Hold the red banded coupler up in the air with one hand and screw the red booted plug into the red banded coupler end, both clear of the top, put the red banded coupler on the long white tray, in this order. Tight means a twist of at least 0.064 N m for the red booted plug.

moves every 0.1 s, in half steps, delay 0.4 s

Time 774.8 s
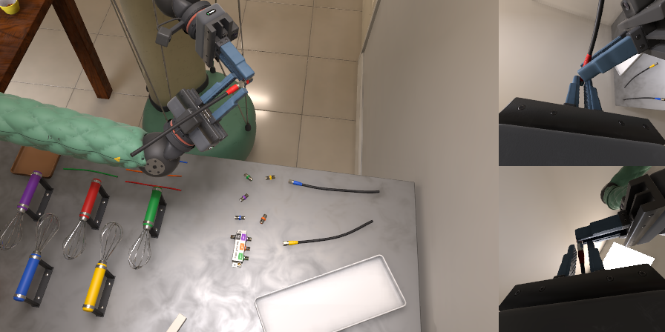C560 R501648378569438536440477577022e346641387 L505649381561521423487598517010e569568466

R499498506399500423500 L498496504
R498496504399500423500
R500498504399500423500e527476484
R501498503400502425500
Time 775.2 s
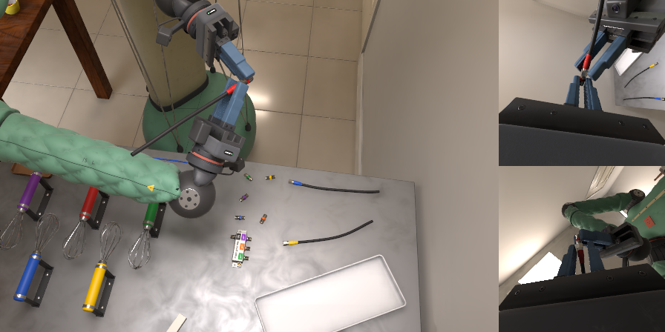C560 R500649379536449578451561563022e365648380 L505649381561521423487598517010e569568466

R499498502400502425500
R499498502404500427500e463470505
R502498501413500436500
R505496503428500447485
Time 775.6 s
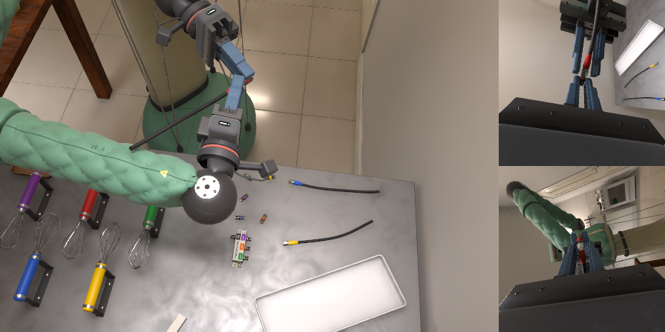C560 R500649380521498598500600502022e372644376 L505649381561521423487598517010e568568465

R503498503459500470500 L501498503
R503498503
hold
R503496503507500503500 L504498502
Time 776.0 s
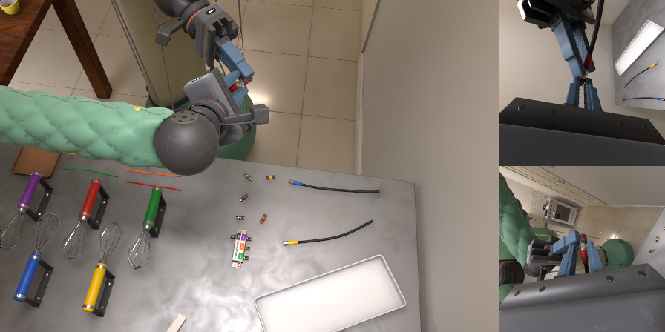C560 R500650379534547582546567442022e364637377 L505649381561521423487598517010e568568466

R500494504525500518500
R497494505548500535504
R497494505565500550500 L500498504
R498496504574500558500e562528485
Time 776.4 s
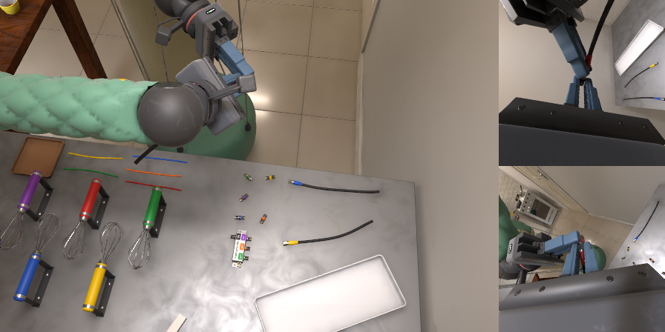C560 R501650379541556572554549432011e360635379 L505649381561521423487598517010e568568466

R498494504580498561500 L501498503
R498494504578498560500
R499494506578500560500
R500494504580500561500e514530504
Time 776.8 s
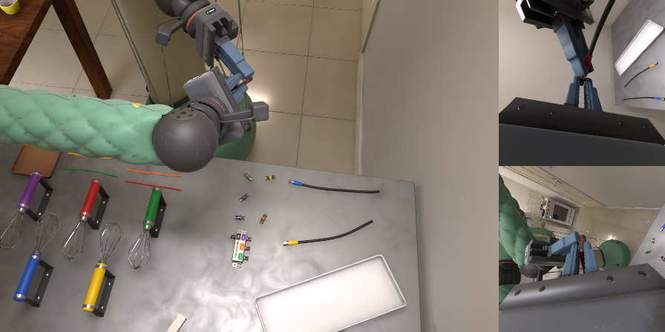C560 R501650379530540586540577450011e366639377 L505649381561521423487598517010e568568466

R500494504580500561500
R501496503580498561500
R501496503580498561500
R501496503580500561500e461508517
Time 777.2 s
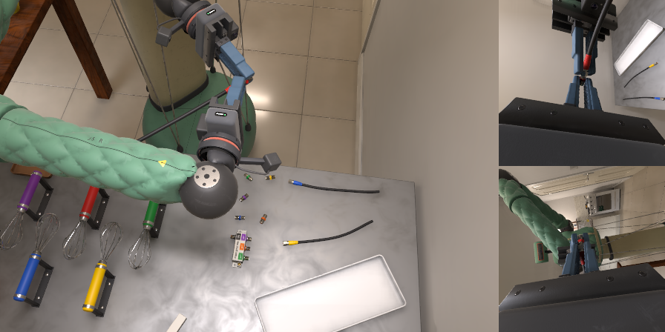C560 R501649379521498598499600503011e373644376 L505649381561522423487598517010e568568465

R500496504578500560500
R500496504577500562500
R500498504579498563500
R500498504580498561500e434468525
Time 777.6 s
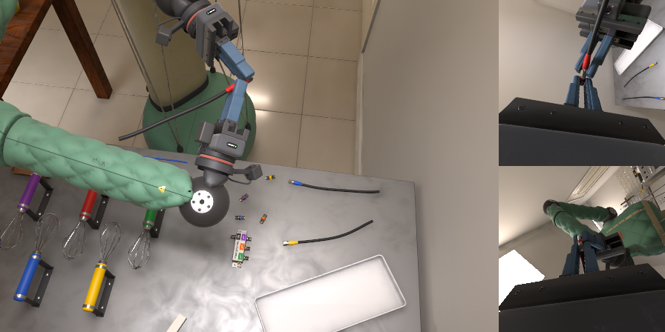C560 R501649379531455584458573554011e368648379 L505649381561522423487598517010e569568466

R500500504580500561500
R500500504579500563500
R500500504577498562500
R499498506577498562500
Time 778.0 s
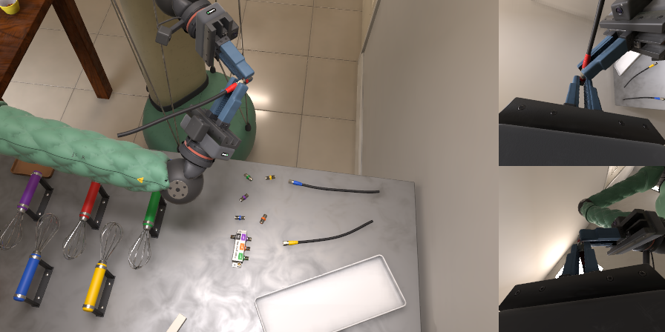C560 R501648379553436556440518578011e354645384 L505649381560522423487598517010e569568466

R500498504581498564500
R499498506578498560500
R500498504570498554500
R502496505555498543500
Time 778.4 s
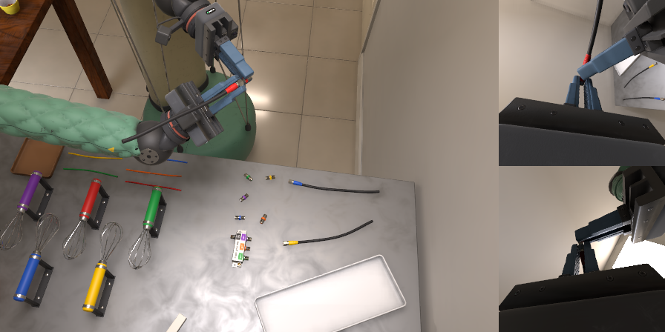C560 R501649379583447517449442564011e339635390 L505649381560521423487598517010e569568466

R503496503532500526500
hold
hold
hold
